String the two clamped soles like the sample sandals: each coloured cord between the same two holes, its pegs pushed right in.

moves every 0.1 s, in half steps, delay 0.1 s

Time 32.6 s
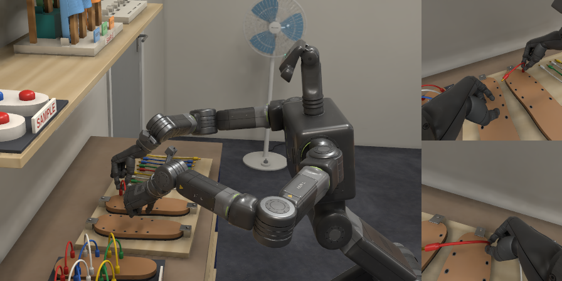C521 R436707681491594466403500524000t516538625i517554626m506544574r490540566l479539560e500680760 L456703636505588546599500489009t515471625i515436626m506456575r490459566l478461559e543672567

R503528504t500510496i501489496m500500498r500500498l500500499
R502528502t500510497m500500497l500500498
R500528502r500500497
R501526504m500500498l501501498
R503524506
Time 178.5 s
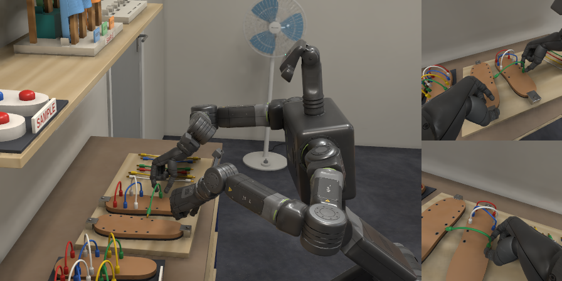C521 R468707677492594467403501525006t516531624i516563625m507543571r490540565l478539558e501678765 L488703633505588547599500490010t515471624i515436625m506457574r490460566l479461560e570670557

Rt500504500i500496500m499501503
R498496502i500495500
Rt500504500i500495500
Rt500504500i501495500
Rt500504500i501495500
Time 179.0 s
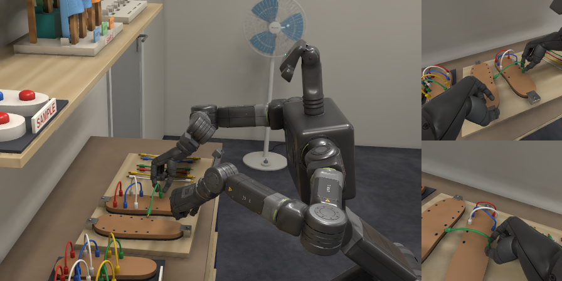C521 R467707678492594466403501525001t515535624i516558626m506544574r490540566l478540559e501678765 L488703633505588547599500490010t515471624i515436625m506457574r490460566l479461560e570670557

Rt500504500i501494500
Rt500504500i501494499
Rt500505500i501493499
R502502502t500506499i500497499
R503510504i501493498
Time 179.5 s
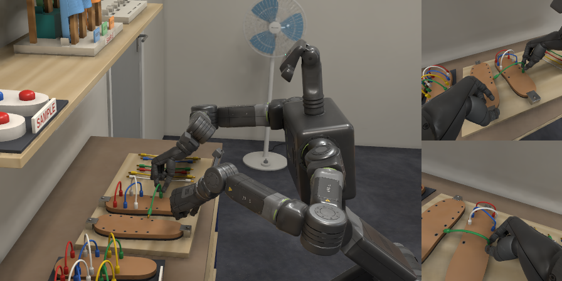C521 R467706678492594466403500525000t515538625i517555626m506544574r490540566l478540559e501678765 L488703633505588547599500490010t515471624i515436625m506457574r490460566l479461560e570670557

R505518507t501516494i503483494m500500498r500500498l501500499
R505526507t501518493i503482493m501500497r500500497l501500497
R505530505t499512496i500488496
R502532502t498511496i498490496m500500497r500500497
R500532502t498511497
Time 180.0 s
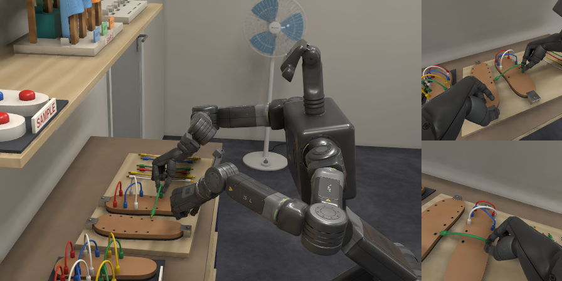C521 R468707678490593465403499525000t518538625i520553626m506544572r490540563l479540557e501679766 L488703633505588547599500490010t515471624i515436625m506457574r490460566l479461560e569670557

R501526504t500511497r500501499
R505526507
R507526505
R510526503
R510526501
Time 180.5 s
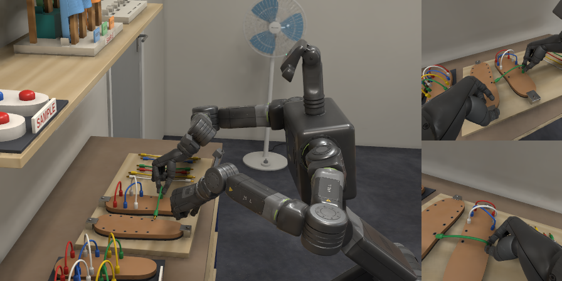C521 R467708678490593465403499525000t516537625i517552626m506544570r490541562l479540556e501680767 L488703633505588547599500490010t515471624i515436625m506457574r490460566l479461560e570670557

R508526499
R506526499
R504526499
R502526500
R502522502e498500498
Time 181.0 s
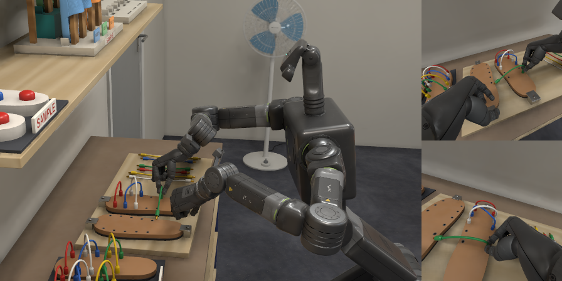C521 R467708678490593465403499525000t516537625i517552626m506544570r490541562l479540556e501680766 L488703633505588547599500489010t515471624i515436625m506457574r490460566l479461560e569670557

R504512501
R504504501
hold
Rt500512496i501490496
Rt500514496i501488496
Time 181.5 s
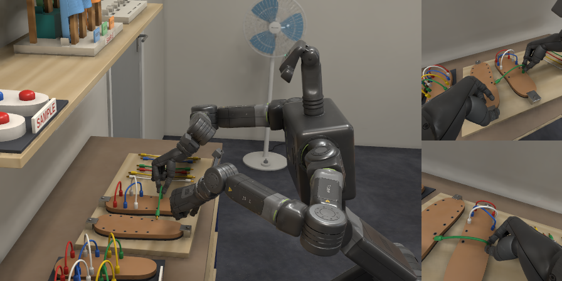C521 R467708678491594466403500525000t516537625i517552626m506544570r490541562l479540556e501679766 L488703633505588547599500490010t515471624i515436625m506457574r490460566l479461560e569671557

Rt500515495i501487495m500500499l500500499
Rt501516495i503486495r499500499
Ri503485495m500500498l500501499
Rt501511497i502489496m500500499
Rm500500501
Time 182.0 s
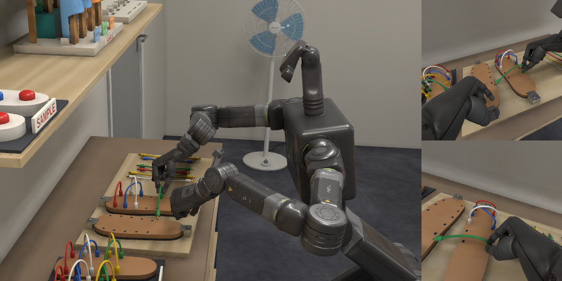C521 R467708678491594466403500525000t517538625i518553626m506544569r490541561l479540555e501679766 L488703633505588547599500490010t515471624i515436625m506457574r490460566l479461560e569671557

Ri500489496r500500501l500500501
Rt500507497i500494498m500500502r500500502
Rt500499499i499504500m500500503l500500502
Rt499493499i498511500m500500505r500500502
Rt500493499i498514500r500500502l500500502
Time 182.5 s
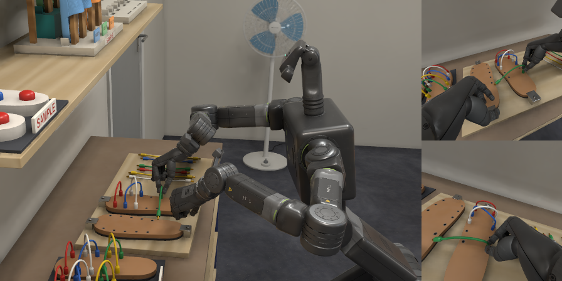C521 R467708678491594466403500525000t515536625i517552626m506544570r490541562l478540556e501679766 L488703633505588547599500490010t515471624i515436625m506457574r490460566l479461560e569671557

Rt500493500i499513498r500500502
Rt500497500i499507498r500500502
Ri500501500
Rr500499501l501499501
Ri500498501r500499501
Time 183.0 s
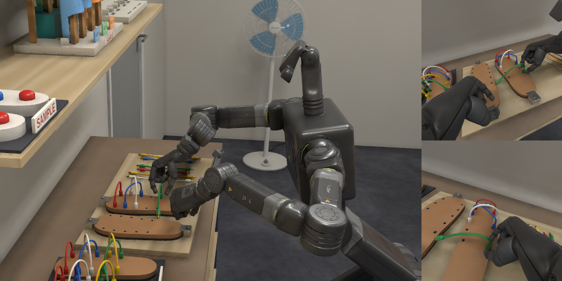C521 R468709678492594466403500525011t515529624i515566625m506544575r490541565l478540558e501679766 L488703633505588547599500490010t515471624i515436625m506457574r490460566l479461560e570671557

hold
hold
hold
R501478504
R501458510
R491452523498498502500
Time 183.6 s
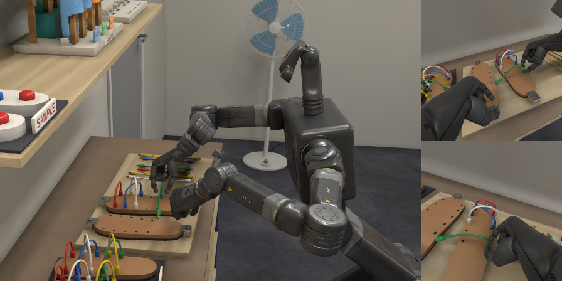C521 R468706678492594466403501525010t515529624i515564626m506544574r490540566l479539559e501678766 L488703633505588547599500490010t515471624i515436625m506457574r490460566l479461560e570671557

R477462539496494501500
R456482557492492501500
R440502569490490501500e526510576
R431512575488488502500e534518579
R432512573488488502500e535518571 L502498502498500500500
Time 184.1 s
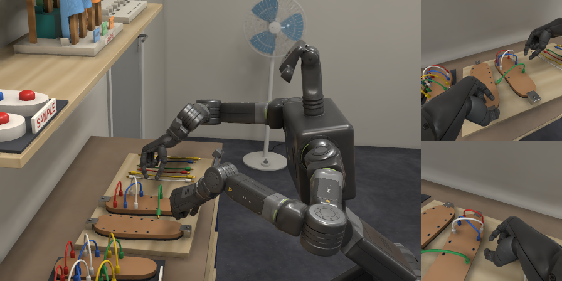C521 R457701691493592461402501518010t515529624i515564626m506544574r490540566l479539559e504677778 L488703633505588547599500490010t515471624i515436625m506457574r490460566l479461560e569671557

R439512566488490502500e531516557 L497498506488500500500
R453508552490492503500 L492496513478500501500
R471504532 L485492518469498502500
R490500513 L483492520463498503500
R502498502 L483492522461496503500
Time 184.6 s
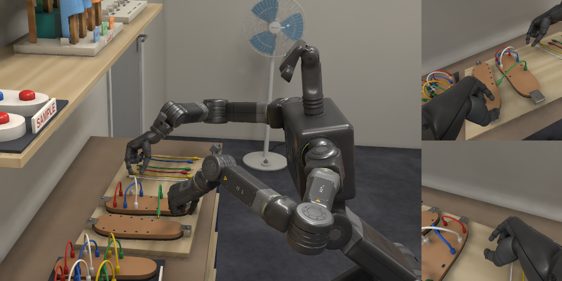C521 R445704704495588453401501511010t515529624i515564626m506544574r490540566l479539559e511680791 L486703635504595532600499490010t515471624i515436625m506457574r490460566l479461560e562671558

R504498501500500500500 L485492522461496503500
L485494522461496503500
L483494522459498503500
L483494522459498503500
L483496524461498503500e424480554
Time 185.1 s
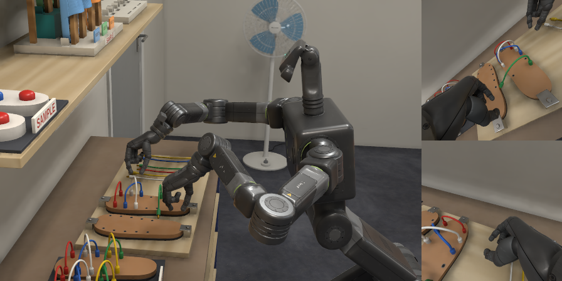C521 R445704704495588453401501511010t515529624i515564626m506544574r490540566l479539559e511680791 L481702639500600496600499493010t515471624i515436625m506457574r490460566l479461560e541671568

L478500527461498503500
L472504528461496503500
L465508534459496503500
R502498502 L463510537461498503500e432474582
L465512536465498503500e445462575
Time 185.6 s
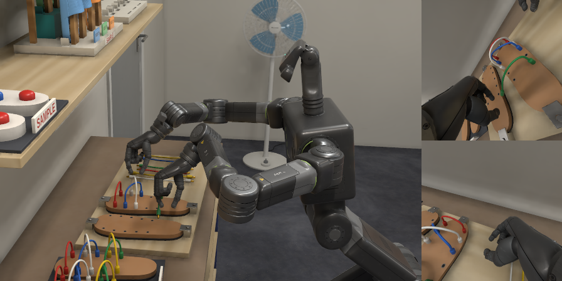C521 R445704704495588453401501511010t515529624i515564626m506544574r490540566l479539559e511680791 L473703645498592462600500496010t515471624i515436625m506457574r490460566l479461560e522667585

L472508528471498502500e459462567
L484504516484500502500e479476539
hold
hold
hold
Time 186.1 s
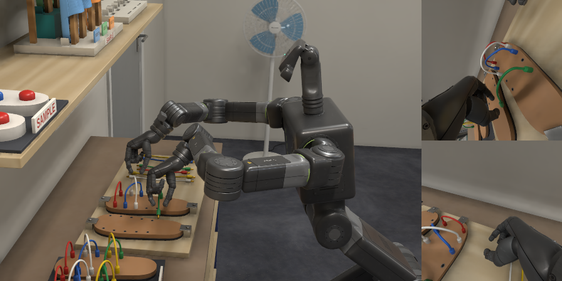C521 R445704704495588453401501511010t515529624i515564626m506544574r490540566l479539559e511680791 L468704650497585447600501497010t515471624i515436625m506457574r490460566l479461560e513659598

hold
hold
R502498498
hold
hold
R502498498
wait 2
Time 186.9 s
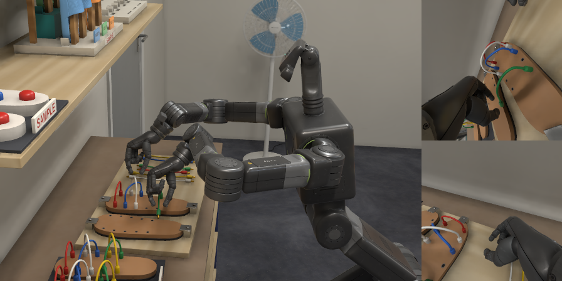C521 R445704704495588453401501511010t515529624i515564626m506544574r490540566l479539559e511680791 L468704650497585447600501497010t515471624i515436625m506457574r490460566l479461560e513660598

L502510500
L500522498
L500530498
L500526498
L502516498
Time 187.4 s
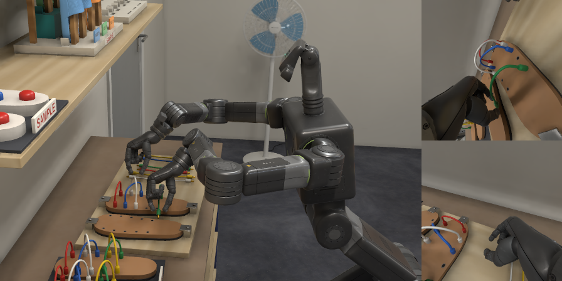C521 R445704704495588453401501511010t515529624i515564626m506544574r490540566l479539559e511680791 L468709650497585447600501497010t515471624i515436625m506457574r490460566l479461560e513662598

hold
hold
hold
Lt500495500i500505500
hold
Lt500495500i500505500
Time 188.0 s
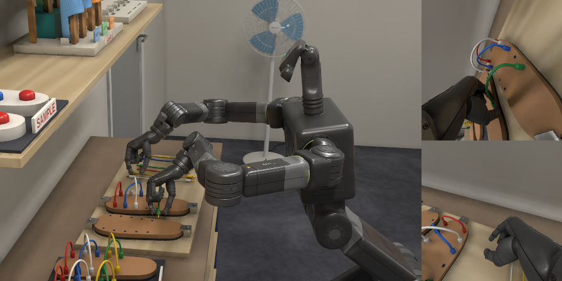C521 R445704704495588453401501511010t515529624i515564626m506544574r490540566l479539559e511680791 L468711649497585447600501497006t515469624i515438626m506457574r490460566l479461560e513663597

Lt500496500i501505500
Lt500496500i501505500
Lt500499500i500501500
Lt501495498i501506498m500500499l500500499
Lt501489496i501510496m500500497r500500497l500500497
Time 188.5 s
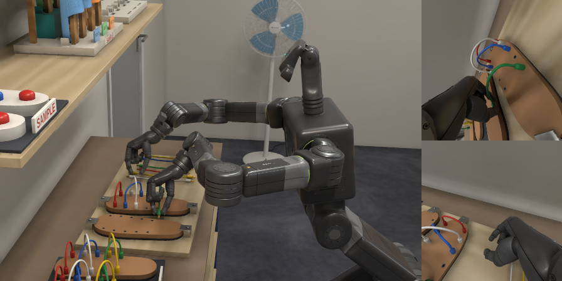C521 R445704704495588453401501511010t515529624i515564626m506544574r490540566l479539559e511680791 L468711649497585447600501497001t515466625i516442626m506457574r490460566l479461560e513663597

Lt501486495i502514495l501500497
Lt501486495i502513495m500500497r500500497
Lt502486495i503514495m500500497r500500497l501499497
Lt502486495m500500497
Lt502486495i502515494m500500497r500500497
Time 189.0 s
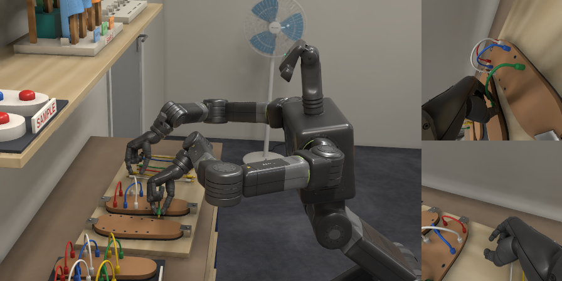C521 R445704704495588453401501511010t515529624i515564626m506544574r490540566l479539559e511680791 L468711649497585447600501497000t515464624i517443625m506456570r490460561l479461555e513663597

Lt502486495m500500497r500500497l500500498
Lm500500497l500500498
Lm500500497r500499497l500500498
L500490500506498501500
L498476502514498500500m500499497l500499499
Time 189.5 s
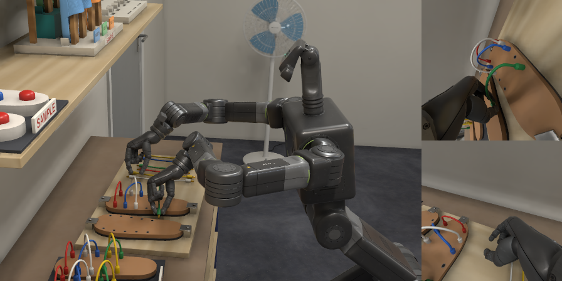C521 R445704704495588453401501511010t515529624i515564626m506544574r490540566l479539559e511680791 L468711650497585447600501497000t515464624i516443625m506456565r491459558l479460552e513663597

L496466503524498501500r499499499
L493464505532500500500
L491470505536500501500
L489480507538498501500r500498499l500499499e523506467
L489490509538498501500
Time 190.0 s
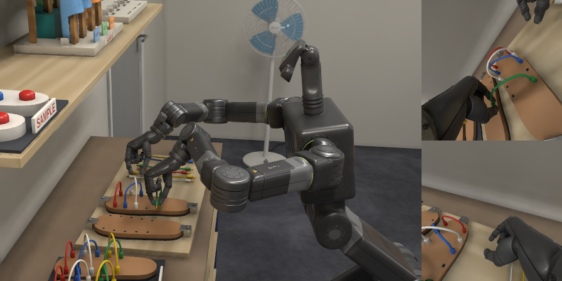C521 R445704704495588453401501511010t515529624i515564626m506544574r490540566l479539559e511680791 L466704652498595470600502498000t515464624i516443625m506455563r490458556l478459552e517663591

L489494509538498501500
L489498507538498501500
L489498507538498503500
L491498509536500503500
L491498509536500501500
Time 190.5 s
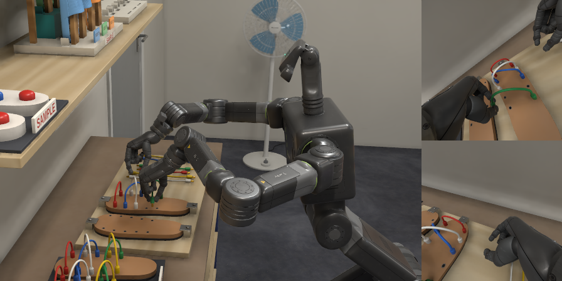C521 R445704704495588453401501511010t515529624i515564626m506544574r490540566l479539559e511680791 L462703655497600504600503501000t515464624i516443625m506455563r490457556l478458551e523668584

L489500509538498501500
L488504511536498501500
L489510509532498502500
L489516509528498502500e518522486
L493514507520498501500
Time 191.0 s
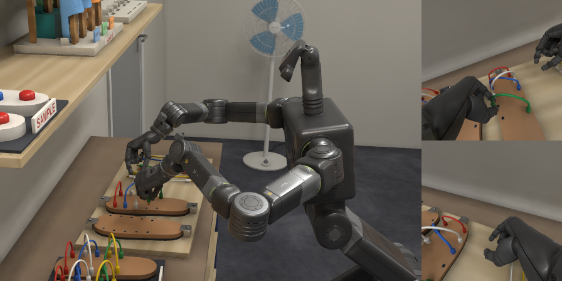C521 R445704704495588453401501511010t515529624i515564626m506544574r490540566l479539559e511680791 L459705659497594535600503503000t515464624i516443625m506455563r490457556l478458551e529675578

hold
L502500502504500501500
L502496500
hold
hold
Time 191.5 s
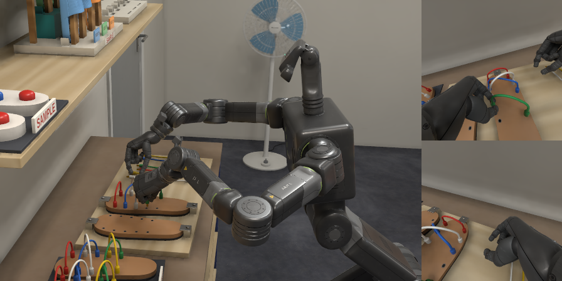C521 R445704704495588453401501511010t515529624i515564626m506544574r490540566l479539559e511680791 L458707660497591542600502503000t515464624i516443625m506455563r490457556l478458551e530677577

L497500504
L495504505
hold
hold
L502502500t504485495
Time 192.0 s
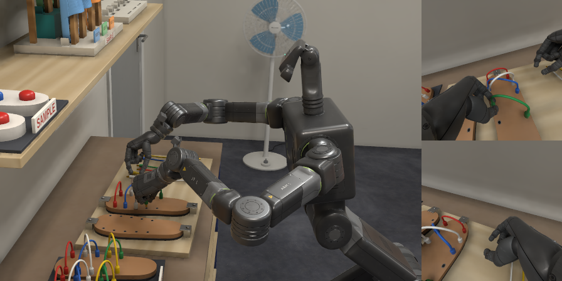C521 R445704704495588453401501511010t515529624i515564626m506544574r490540566l479539559e511680791 L457707660497591541600502503000t515464624i516443625m506455563r490457556l478458551e530678577

L502506500
L502510500
L502510500
L502506500
hold
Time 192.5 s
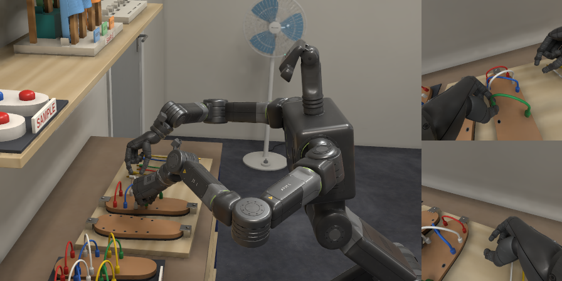C521 R445704704495588453401501511010t515529624i515564626m506544574r490540566l479539559e511680791 L457709660496591542600502503000t516464624i516444625m506455563r490457556l478458551e530679577

hold
L502504500t501482494i503517493
L504506501t502473488i505526487l500500501
L504510501t503471487i506528486
L504514499i506528485
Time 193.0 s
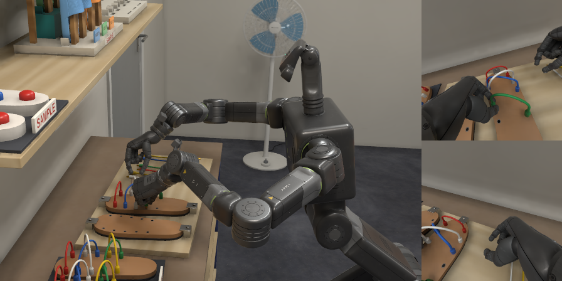C521 R445704704495588453401501511010t515529624i515564626m506544574r490540566l479539559e511680791 L457709660496591542600503503000t516463624i516444625m506455563r490457556l478458551e530679577

L502516498
L502514498
L504514497
hold
L506512499
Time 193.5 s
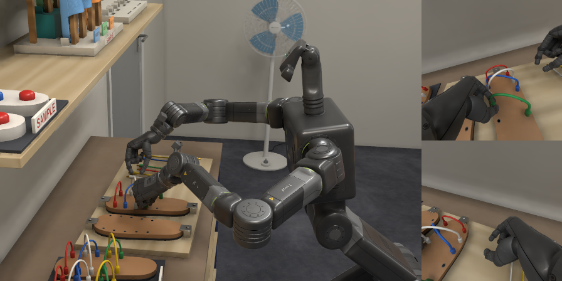C521 R445704704495588453401501511010t515529624i515564626m506544574r490540566l479539559e511680791 L457710660496591542600503503000t517463624i516444625m506455563r490457556l478458551e531680577

hold
L506512501
L504512503
L502506502
L500502500
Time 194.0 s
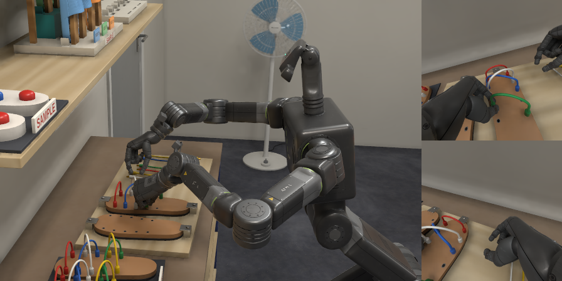C521 R445704704495588453401501511010t515529624i515564626m506544574r490540566l479539559e511680791 L457711660496591542600503503000t517463624i516444625m506455563r490457556l478458551e531680577

hold
L502502500
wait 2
Lt502474488i505525487m500500501r500501501
Lt500485494i502513494m500500502r500502503l501502502
Lt499500499i500499499m500500506r500501505l501503504
Lt498505501i499494501m500501506r500502506l500501504
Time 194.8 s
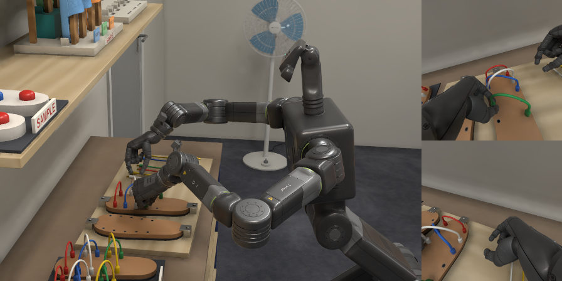C521 R445704704495588453401501511010t515529624i515564626m506544574r490540566l479539559e511680791 L457710660496591542600503503000t517464624i516444625m506455564r490458557l478459552e530680577

Lt498505501i499494501m500501505r500501504l500501503
Lt498505501i499494501m500500503r500500502
L502494500498500500500t499502500m500500502r500500502l501500502
L502488500494500499500m500500502r500500502l501500502
L502482502494500499500t501499500m500500502r500500502
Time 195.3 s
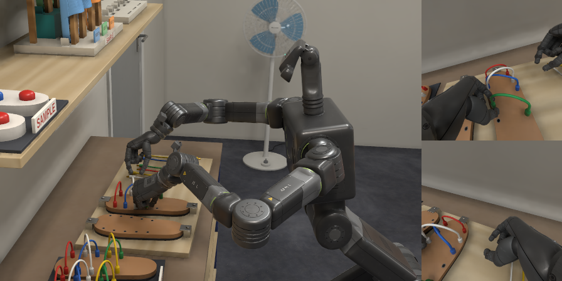C521 R445704704495588453401501511010t515529624i515564626m506544574r490540566l479539559e511680791 L457711660497591541600502503007t514469625i515438625m507456571r490459563l478461557e530680578

L504480503494500497500m500500502r500500502l500500502
L504480503492500497500m500500502
L504480503492500497500r500501501
L504484503494500499500
Li500501500
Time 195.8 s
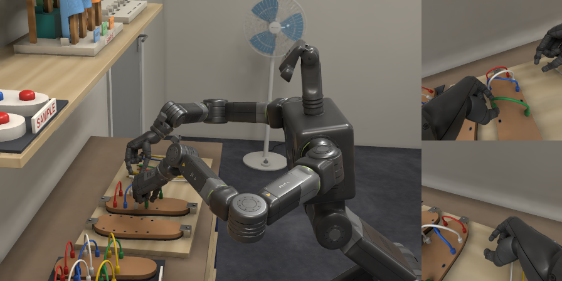C521 R445704704495588453401501511010t515529624i515564626m506544574r490540566l479539559e511680791 L458707660499594535600500503007t515469625i515436626m507456573r490459566l479461559e528676579

hold
hold
L502500500t500495500i501505500
L500502500i501505500
L500502498t500495500i501506500
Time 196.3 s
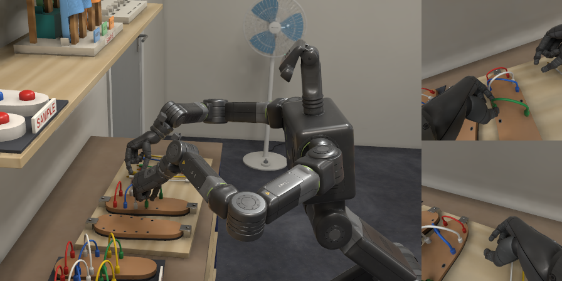C521 R445704704495588453401501511010t515529624i515564626m506544574r490540566l479539559e511680791 L458706660498594534600500503003t515466625i516439626m507456574r490460566l478461559e527676580

Lt500495500i501506500
Lt499495500i500505500
Lt499495500i500506500
Lt500493500i501506499
L502502500t500492499i501507498
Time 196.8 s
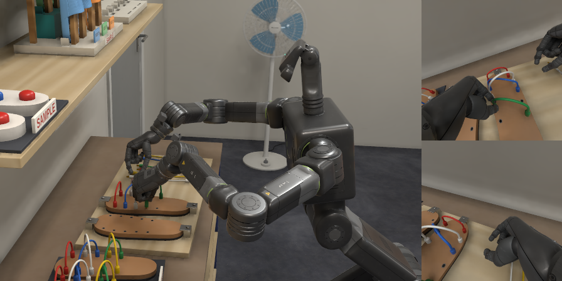C521 R445704704495588453401501511010t515529624i515564626m506544574r490540566l479539559e511680791 L458706660498594534600501503000t515462626i516445626m507456574r490460566l478461559e527676580

L502508500t500494499i501505499
L502516498t501489496i502512496m500500499r500500499l500500499
L503522496m500500498r500499498l500500498
L504528497m500500497
L502530498t500488496r500499498l501500498
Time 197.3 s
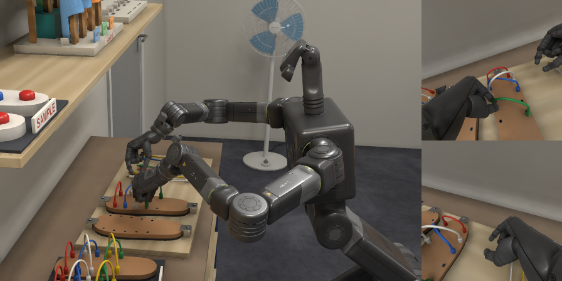C521 R445704704495588453401500511010t515529624i515564626m506544574r490540566l479539559e511680791 L458707660497594535600502503000t516461626i517446626m507456572r490459564l478461558e528677579

L500530498499500496500r500500498
L501530496
L503522496m500500499
L507522495
hold
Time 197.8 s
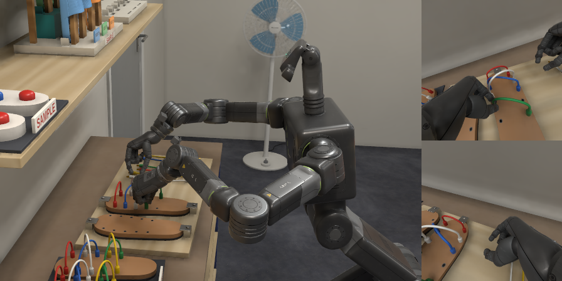C521 R445704704495588453401501511010t515529624i515564626m506544574r490540566l479539559e511680791 L457708660498594535600501503000t516461626i517446626m507456570r490459562l479461556e528678579

L508522499
L510522501
L508522503
L506522503
L504522503
L502520500
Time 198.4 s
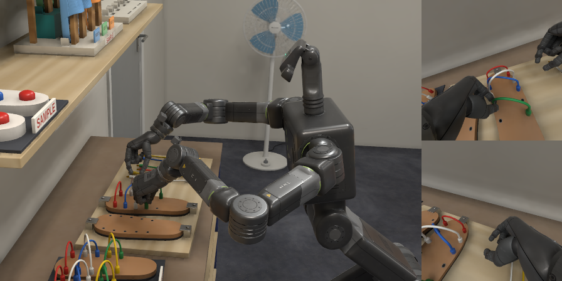C521 R445704704495588453401501511010t515529624i515564626m506544574r490540566l479539559e511680791 L457708660497594535600502503000t516461625i517446626m507456570r490459562l479461556e528678579

L502510500e498494502
L504502503
L504500503
hold
hold
